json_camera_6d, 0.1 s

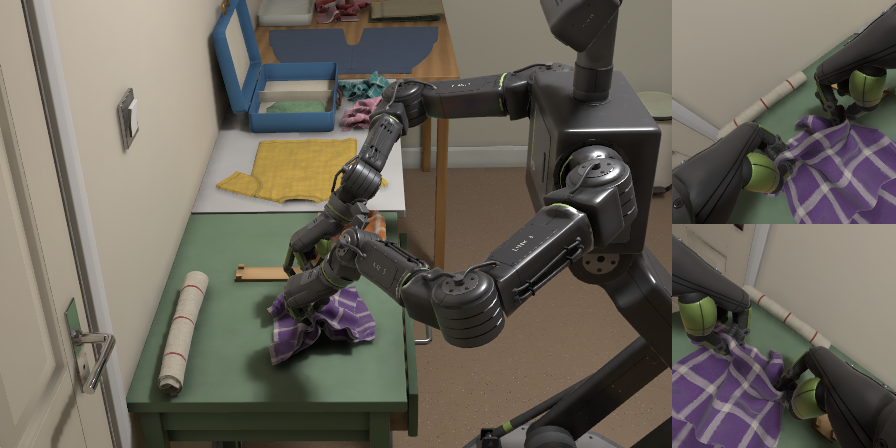R -47 114 1789, 3 94 34, -99 7 -12, 0, tips 7 47 120, 24 46 124, 6 65 122, -10 43 56, -22 42 51. L -48 173 1688, 5 77 64, 98 9 -19, 0, tips 23 -48 120, 25 -61 127, 6 -49 122, -10 -43 56, -22 -42 51. Base. Camera 1828, -3 -87 -50
{"right": {"position": [-0.047, 0.114, 1.789], "rotation": [0.135, 0.330, -0.934, -0.990, 0.074, -0.117], "gripper": 0.000, "thumb": [0.007, 0.047, 0.120], "index": [0.024, 0.046, 0.124], "middle": [0.006, 0.065, 0.122], "ring": [-0.010, 0.043, 0.056], "little": [-0.022, 0.042, 0.051]}, "left": {"position": [-0.048, 0.173, 1.688], "rotation": [0.198, -0.635, 0.747, 0.979, 0.086, -0.186], "gripper": 0.000, "thumb": [0.023, -0.048, 0.120], "index": [0.025, -0.061, 0.127], "middle": [0.006, -0.049, 0.122], "ring": [-0.010, -0.043, 0.056], "little": [-0.022, -0.042, 0.051]}, "base": [0.000, 0.000, 0.000]}

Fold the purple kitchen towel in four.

{"right": {"position": [-0.048, 0.098, 1.782], "rotation": [0.135, 0.332, -0.934, -0.990, 0.075, -0.117], "gripper": 0.000, "thumb": [0.020, 0.076, 0.102], "index": [0.015, 0.027, 0.114], "middle": [0.005, 0.055, 0.118], "ring": [-0.010, 0.043, 0.056], "little": [-0.021, 0.041, 0.051]}, "left": {"position": [-0.049, 0.160, 1.677], "rotation": [0.193, -0.634, 0.749, 0.980, 0.083, -0.182], "gripper": 0.000, "thumb": [0.021, -0.076, 0.103], "index": [0.019, -0.034, 0.115], "middle": [0.004, -0.035, 0.114], "ring": [-0.010, -0.043, 0.056], "little": [-0.021, -0.041, 0.051]}, "base": [0.000, 0.000, 0.000]}
